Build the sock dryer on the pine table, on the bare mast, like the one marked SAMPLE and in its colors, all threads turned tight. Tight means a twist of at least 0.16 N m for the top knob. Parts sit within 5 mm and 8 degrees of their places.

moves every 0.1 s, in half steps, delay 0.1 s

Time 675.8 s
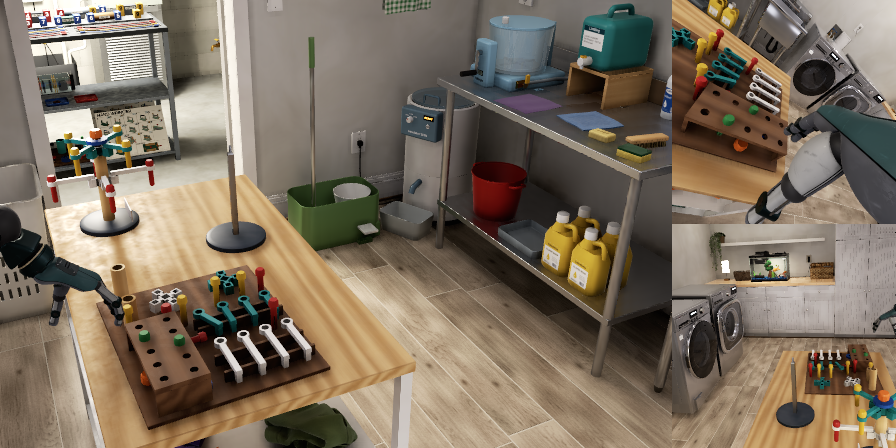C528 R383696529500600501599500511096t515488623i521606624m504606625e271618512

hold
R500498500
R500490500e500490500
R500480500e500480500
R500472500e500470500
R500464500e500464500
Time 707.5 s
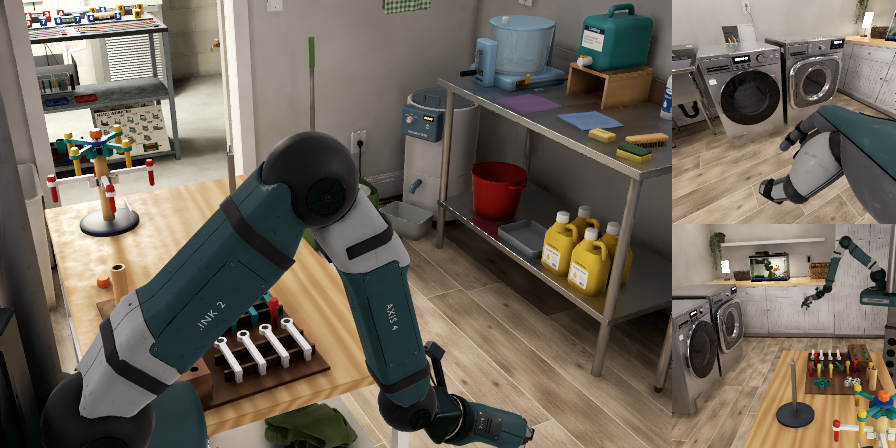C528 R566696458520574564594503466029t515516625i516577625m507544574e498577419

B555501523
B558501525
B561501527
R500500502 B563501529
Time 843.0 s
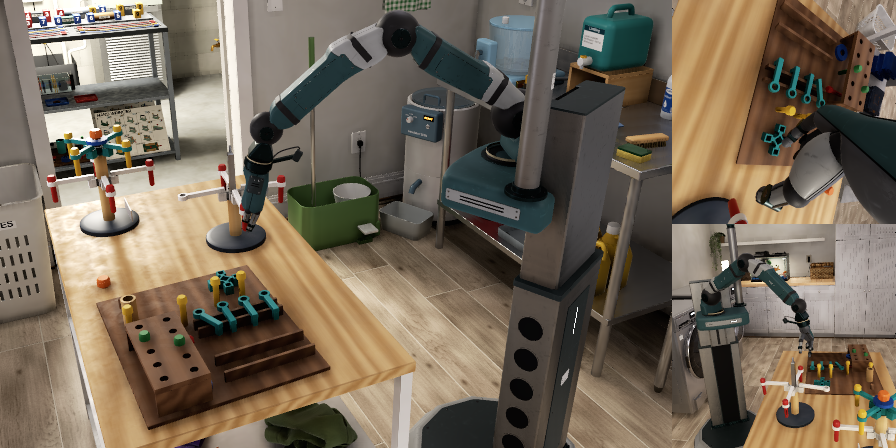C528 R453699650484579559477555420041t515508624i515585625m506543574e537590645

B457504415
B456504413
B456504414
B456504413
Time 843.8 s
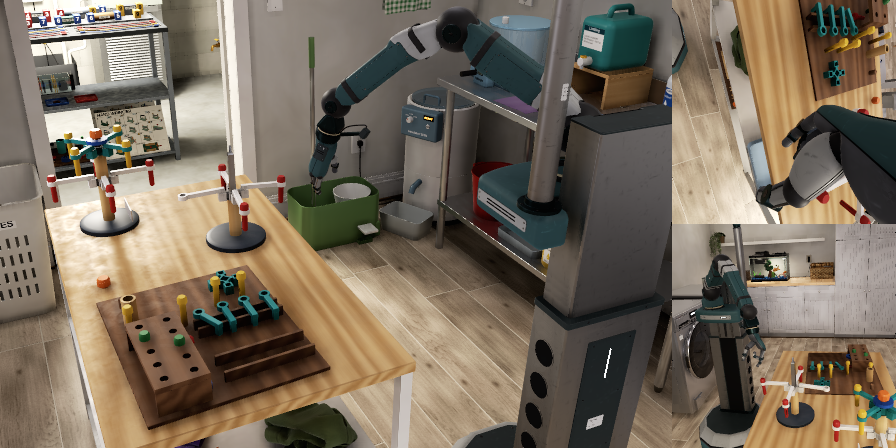C528 R501699699515579559441555441041t515508624i515585625m506543574e571590654

B458504418
B460504421
B461503425
B463503429
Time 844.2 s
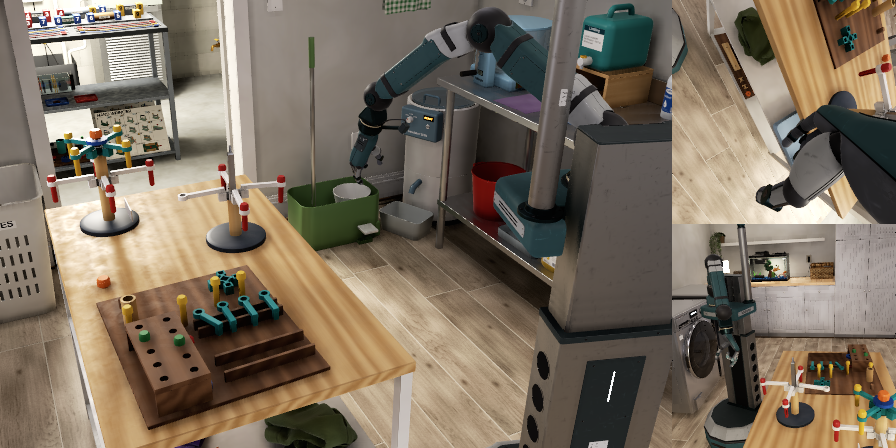C528 R530699713529579554429555457041t515508624i515585625m506543574e588590652

R498500500 B464503431
B467503434
R500500500 B469503440
B472502445
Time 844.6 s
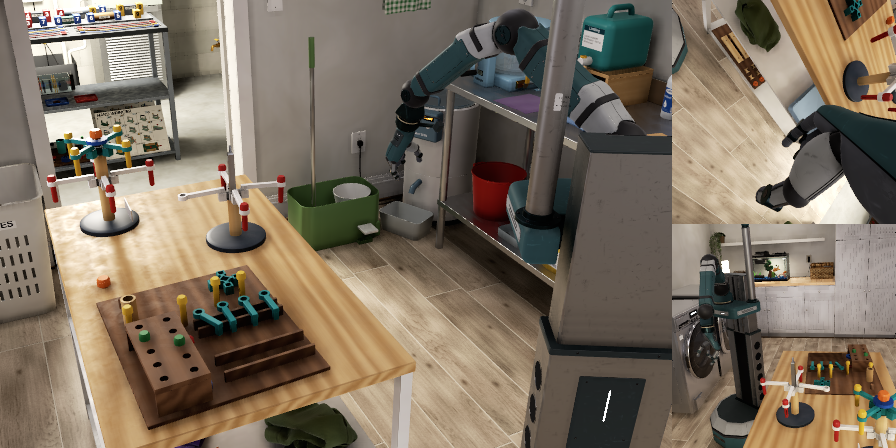C528 R557699718539579547422555472041t515508624i515585625m506543574e601590647

B474502451
B477502458
B480502462
R500500500 B484502469
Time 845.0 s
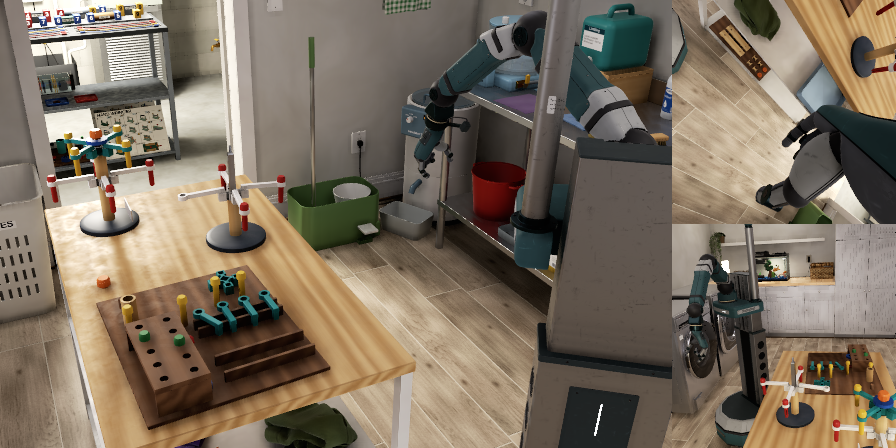C528 R575699719545579541418555483041t515508624i515585625m506543574e610590642

R498500500 B487501475
B490501481
B493501486
R499500498 B496501491
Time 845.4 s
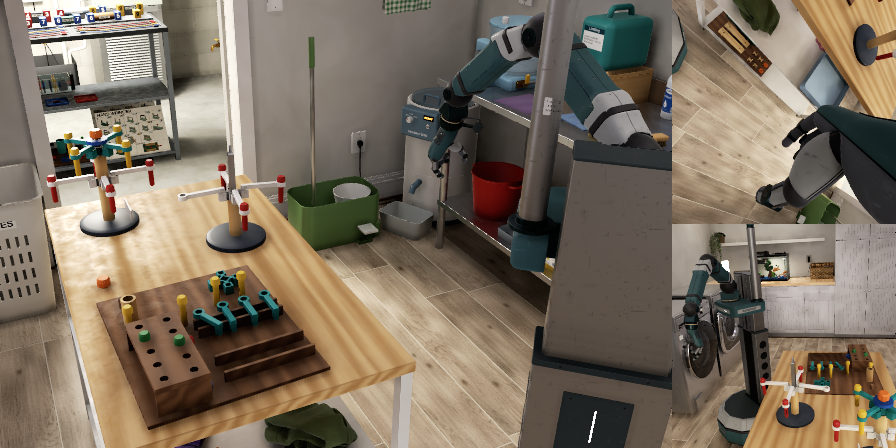C528 R583699718547579539418555488041t515508624i515585625m506543574e613590640

hold
hold
hold
hold
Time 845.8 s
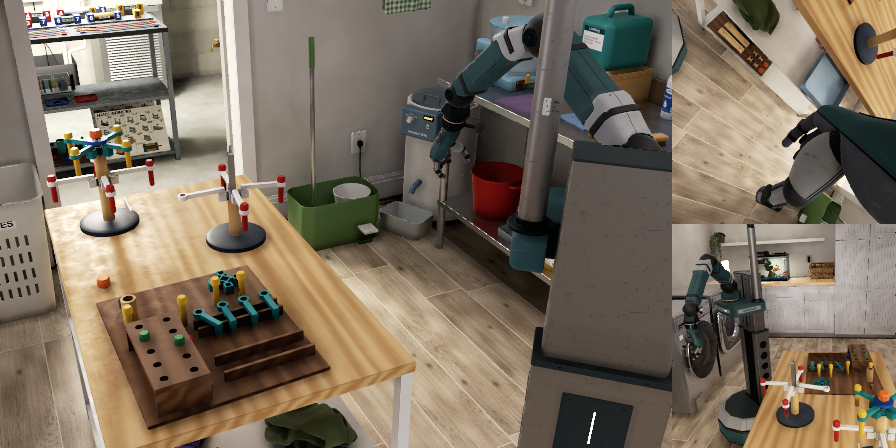C528 R583699717548579538418555488041t515508624i515585625m506543574e613590639

hold
R500500500
hold
hold
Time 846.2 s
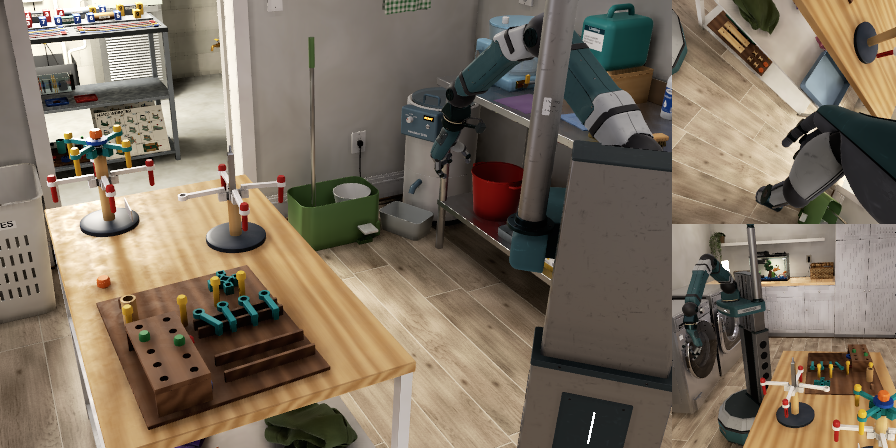C528 R583699718548579538417555488041t515508624i515585625m506543574e613590639

B498500499
B491500496
B479500491
B467500488
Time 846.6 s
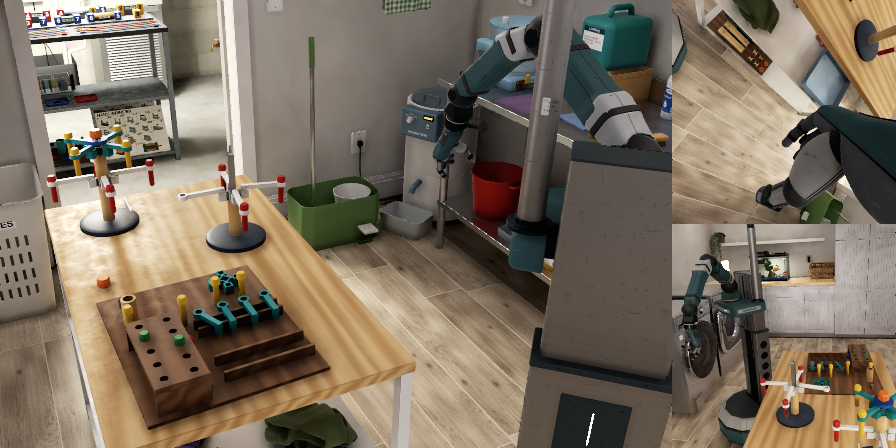C528 R587699716549579536417555491041t515508624i515585625m506543574e614590637

B457500488
B449500483
B441500478
R502498499 B436500474
